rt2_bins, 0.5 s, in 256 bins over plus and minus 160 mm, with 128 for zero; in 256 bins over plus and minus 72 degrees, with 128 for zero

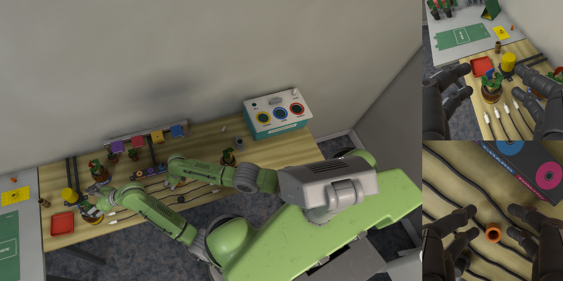R 534 196 26, 14 7 -99, 47 -88 0, 40, tips 19 -28 146, 18 28 146, -18 28 146, -18 -28 147. L 524 546 281, 48 66 -57, 81 -59 0, 57, tips 18 37 147, 18 -37 147, -18 -37 147, -18 37 147. Base. Camera -3 323 1446, 40 -25 -88, -49 -87 2

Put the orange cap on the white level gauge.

0 128 129 126 128 128 128 192 128 131 128 128 124 128 128 124 128 128 133 128 128 128 128 128 128 128 140 128 128 128 128 128 128 128 128 128 128 128 128 128 128 128
